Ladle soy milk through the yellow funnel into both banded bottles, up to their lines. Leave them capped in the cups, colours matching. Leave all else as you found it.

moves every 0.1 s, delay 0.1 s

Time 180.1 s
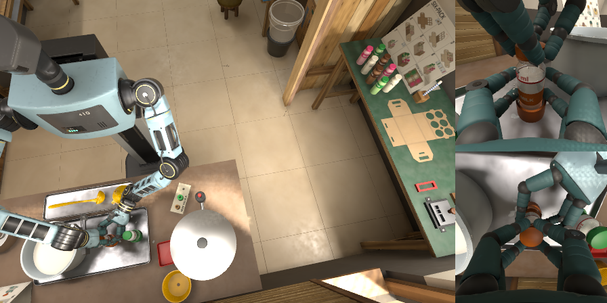C569 R370766255500600500598500518003t519492629i519511630m481515630r481486630e303685282 L371780256455512412411500546033t519524630i519475630m481475631r481524631e449721322

hold
hold
hold
hold
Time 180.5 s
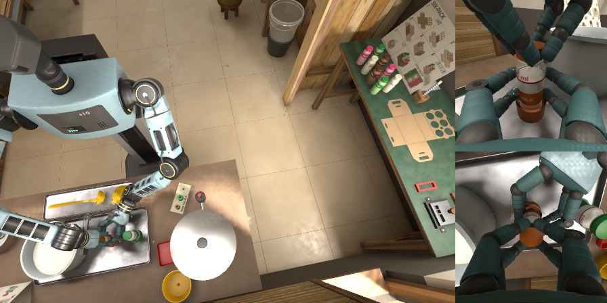C569 R370766255500600499600500507003t519492629i519511630m481515630r481486630e303685282 L371780256455512412411500546033t519524630i519475630m481475631r481524631e449721322

Rt499510495i500482491m500479490r500520490
Rt499501499i500493497m500490496r500509496
Rt499490501i500507501m500503500r500497500
Rt499487502i500511502m500507501r500492501
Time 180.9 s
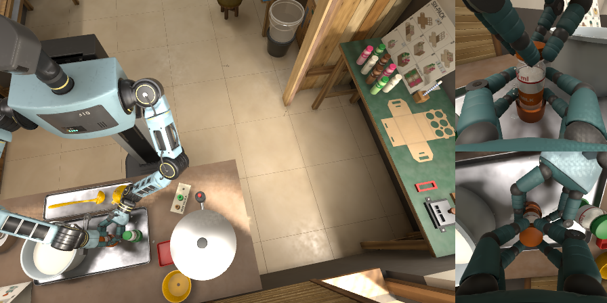C569 R370766255500600499600500507006t519489630i519512630m481515630r481484630e303685282 L370780256454512412411500546033t519524630i519475630m481475631r481524631e449721322

Rt500487501i500512501m500508501r500493501
Rt500491501m500507501r500493501
R500500501t500498500i500503500m500503500r500497500
Rr500499500
